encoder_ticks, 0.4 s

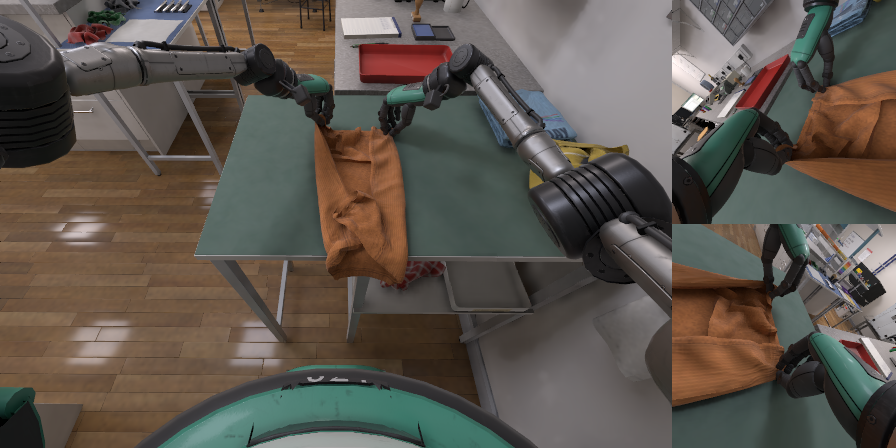R joints 64 17 -37 42 71 -64 -50, 675 -140 918, 5 7 -100, 59 80 9, 0, tips 16 44 122, 21 58 125, 5 60 124, -12 54 122, -28 56 109. L joints 97 17 -121 53 141 -23 -37, 682 32 945, 14 -15 -98, -68 70 -20, 0, tips 15 -43 122, 21 -54 125, 4 -53 123, -13 -50 122, -28 -52 109. Torso joints 305. Base. Head 0 52. Camera 103 0 1349, 56 0 -83, 0 -100 0
2780,2236,1622,2529,2851,1322,1481,0,16,44,122,21,58,125,5,60,124,-12,54,122,-28,56,109,3151,2240,669,2655,3651,1786,1627,0,15,-43,122,21,-54,125,4,-53,123,-13,-50,122,-28,-52,109,305,0,0,2048,2048,2640

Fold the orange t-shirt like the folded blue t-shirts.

2780,2236,1622,2529,2851,1322,1481,0,18,58,116,20,48,121,5,55,122,-12,55,121,-28,56,109,3118,2208,728,2603,3604,1742,1619,0,19,-66,110,20,-38,118,5,-49,121,-13,-50,122,-28,-52,109,305,0,0,2048,2048,2640
